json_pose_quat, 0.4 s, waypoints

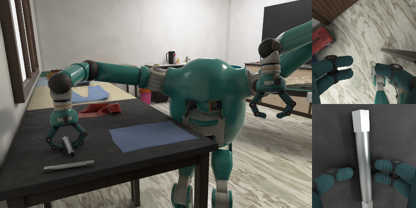R 545 -441 844, -1 -1 -100, -69 72 1, 32, tips 0 -25 130, 12 24 131, -12 24 131. L 377 245 949, 27 6 -96, 4 -100 -6, 32, tips 0 25 129, 12 -24 130, -12 -24 130. Base. Camera 1200 90 1188, -93 -28 -24, -28 96 -2
{"right": {"position": [0.545, -0.441, 0.844], "rotation": [0.008, 0.374, -0.928, 0.000], "gripper": 0.032, "thumb": [0.000, -0.025, 0.130], "index": [0.012, 0.024, 0.131], "middle": [-0.012, 0.024, 0.131]}, "left": {"position": [0.377, 0.245, 0.949], "rotation": [0.030, -0.990, -0.015, -0.136], "gripper": 0.032, "thumb": [0.000, 0.025, 0.129], "index": [0.012, -0.024, 0.130], "middle": [-0.012, -0.024, 0.130]}, "base": [0.000, 0.000, 0.000]}

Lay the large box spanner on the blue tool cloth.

{"right": {"position": [0.545, -0.440, 0.831], "rotation": [0.007, 0.374, -0.927, 0.000], "gripper": 0.026, "thumb": [0.000, -0.020, 0.130], "index": [0.012, 0.020, 0.131], "middle": [-0.012, 0.020, 0.131]}, "left": {"position": [0.377, 0.245, 0.950], "rotation": [0.028, -0.991, -0.014, -0.130]}}
